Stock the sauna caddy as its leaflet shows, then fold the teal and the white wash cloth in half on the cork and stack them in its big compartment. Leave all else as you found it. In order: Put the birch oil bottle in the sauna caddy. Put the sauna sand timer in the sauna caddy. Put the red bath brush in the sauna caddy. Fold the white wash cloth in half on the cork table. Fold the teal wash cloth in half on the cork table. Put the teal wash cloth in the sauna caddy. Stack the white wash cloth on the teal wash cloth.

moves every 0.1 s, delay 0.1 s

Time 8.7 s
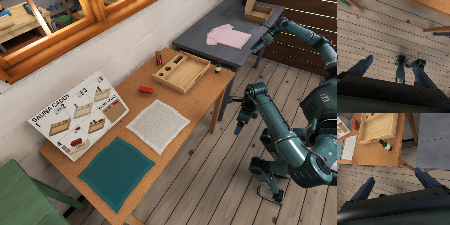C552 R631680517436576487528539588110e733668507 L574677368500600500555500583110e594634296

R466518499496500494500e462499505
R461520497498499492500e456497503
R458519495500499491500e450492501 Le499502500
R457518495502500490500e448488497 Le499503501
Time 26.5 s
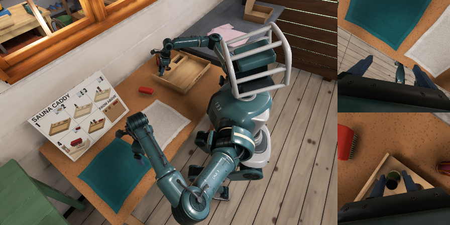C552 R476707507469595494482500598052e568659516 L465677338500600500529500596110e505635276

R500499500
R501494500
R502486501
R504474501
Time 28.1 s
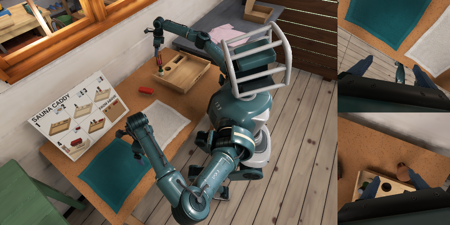C552 R469688540483598501509501600078e544650505 L465677338500600500529500596110e505634275

hold
hold
hold
hold
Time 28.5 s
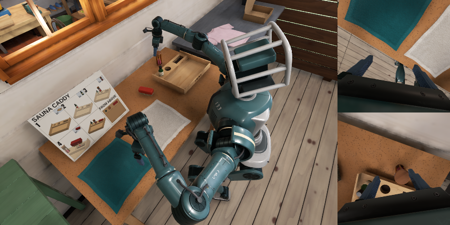C552 R469688541483598501510500600078e542649504 L465677338500600500529500596110e505634275

R502500502500502500500
R505500505500505500500
R508500509500508500500
R510500511500511500500
R509500509500510500500
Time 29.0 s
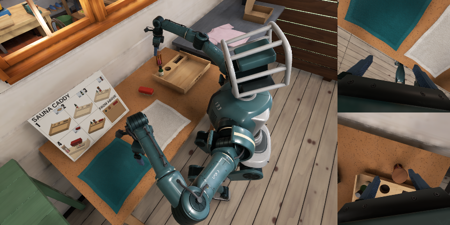C552 R471688544483598503519500598078e545650506 L465677338500600500529500596110e505634276

R507500506500506500500
R503500503500503500500
hold
R500500500
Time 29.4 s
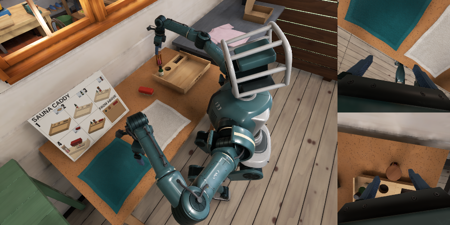C552 R474688546483598504527500596078e546650507 L465677338500600500529500596110e505634275

hold
hold
R499507500
R497516500
R496525501
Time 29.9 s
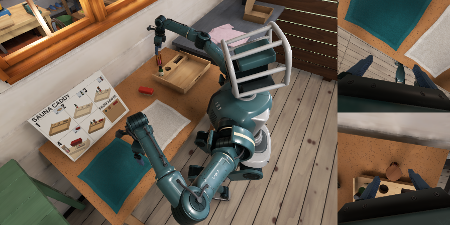C552 R473690546483598504527500596078e546651507 L465677338500600500529500596110e505634275

R496529501500500500460
R496526501
R496519501
R498509500
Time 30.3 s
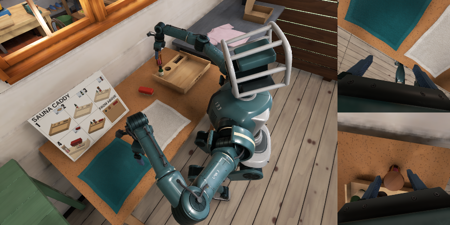C552 R472701547483598504527500596061e545656507 L465677338500600500529500596110e505634275

R499503500
hold
hold
hold
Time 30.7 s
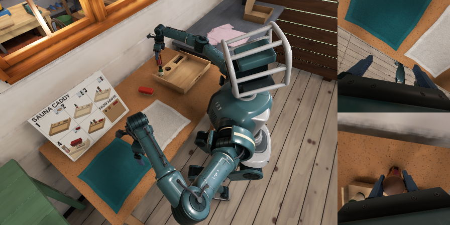C552 R471702547483598504527501596047e545657507 L465677338500600500529500596110e505634275

hold
R500493500
R501485499
R506476490500497500500e512486505
R513471480500493500500
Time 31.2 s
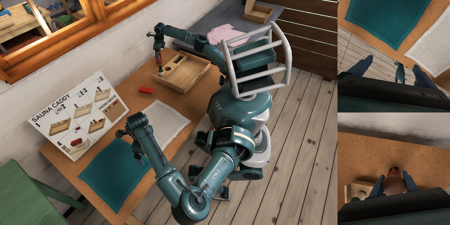C552 R472697545483598504525500597047e547654508 L465677338500600500529500596110e505634275

R521474469500490500500
R525481461500488500500
R526486459500488499500
R524489462499489499500
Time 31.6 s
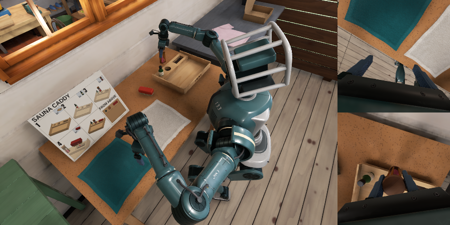C552 R482688530482598503509499600047e563652514 L465677338500600500529500596110e505634276

R516498474499492500500
R508507487499496500500
R503507495
hold
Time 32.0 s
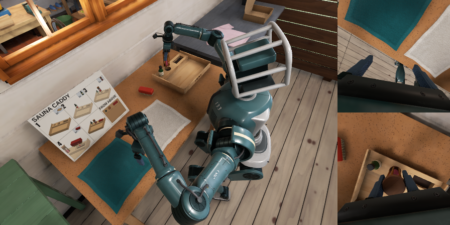C552 R486689523482598500502500600047e569653516 L465677338500600500529500596110e505634275

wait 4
R500500500
hold
hold
R502506500
R504512500
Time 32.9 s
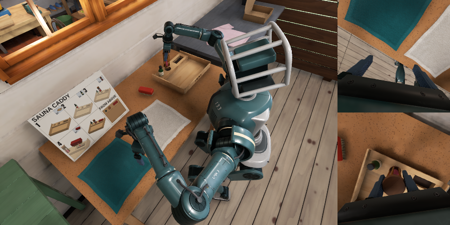C552 R486689522482598500502500600047e569653516 L465677338500600500529500596110e505634275

R503512500
R501508500
R500506499
R500506499
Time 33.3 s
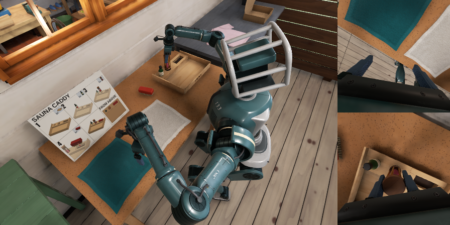C552 R487693522482598500502500600047e570655516 L465677338500600500529500596110e505634275

R501507500
R501509500
R500513500
R500515500
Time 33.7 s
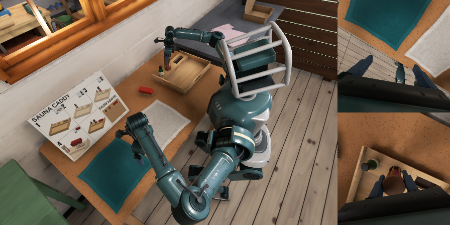C552 R487697522482598500502500600047e571656517 L465677338500600500529500596110e505634275

R500510500
R500503500
hold
hold
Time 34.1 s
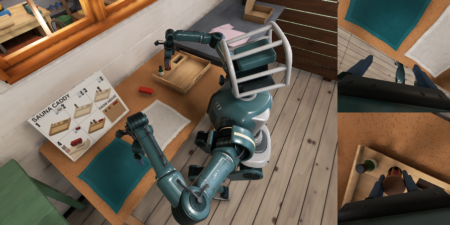C552 R487700522482598500502500600047e571657517 L465677338500600500529500596110e505634275

R500501500500499500519
hold
hold
hold
hold
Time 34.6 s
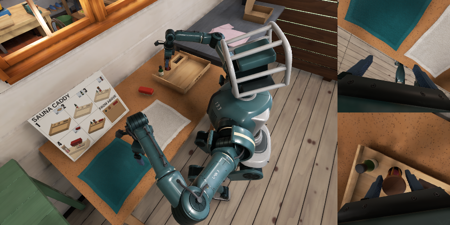C552 R487701522482598500501500600066e571657517 L465677338500600500529500596110e505634275

hold
R500495500
R501487500e500493499
R501475499e498490499
R501462497500501500500e496488498
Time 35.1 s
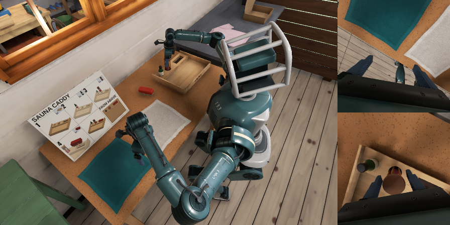C552 R488697522482598500501500600066e571655517 L465677338500600500529500596110e505634276

R495464487500502500500e490485496
R483480471500504500500e481489494
R474494458500506499504
R471502454500506499500
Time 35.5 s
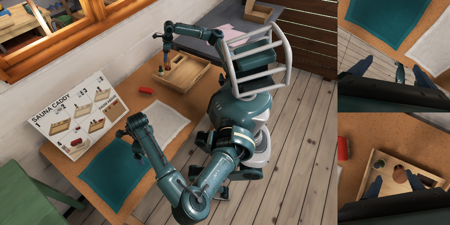C552 R483685514482598501506500600066e564650514 L465677338500600500529500596110e505634275

R471506453500506500500
R471508453500506501500
R471511454500506500500e468496484
R471515456500506500500e468497482
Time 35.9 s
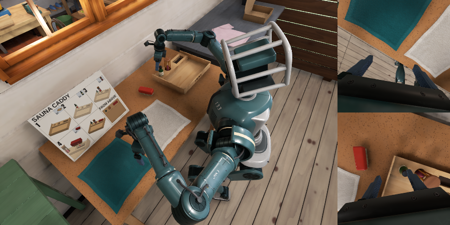C552 R470688493483598503515500599070e549649508 L465677338500600500529500596110e505634275

R472518456500506500500e467501480
R473522457500506500500e467504478
R473523458500506501500e468504476
R474523459500505501500
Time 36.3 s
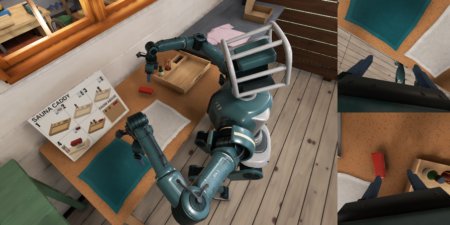C552 R458696474484599505524499597070e535650498 L465677338500600500529500596110e505634275

R478519465499504500500
R485513475499503500500
R492507487500502501500
R497503495
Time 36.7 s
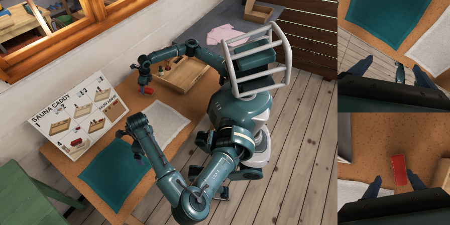C552 R450703461484599505530500596070e526652491 L465677338500600500529500596110e505634275

R499501499
hold
hold
hold
R503500506500501500500
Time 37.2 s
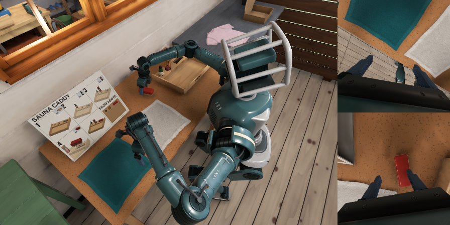C552 R449704461483598505530500595070e526652490 L465677338500600500529500596110e505634275

R506500512500502500500
R507500515500502500500
R506500514500502500500
R504500509
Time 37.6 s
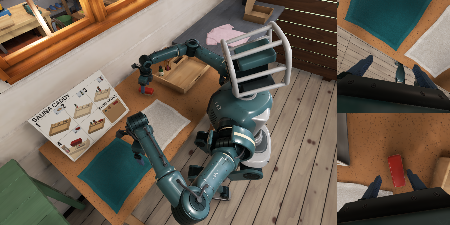C552 R452704466483598506533500595070e530653494 L465677338500600500529500596110e505634275

hold
hold
hold
hold
R499508500
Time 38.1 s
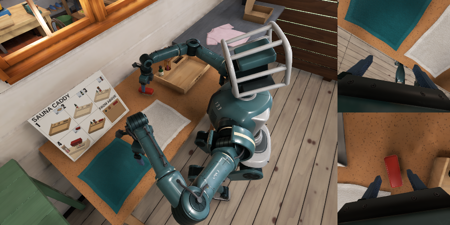C552 R452704467483598506533500594070e530653495 L465677338500600500529500596110e505634275

R498515501500501500460
R498518502
R498516501
R499511500
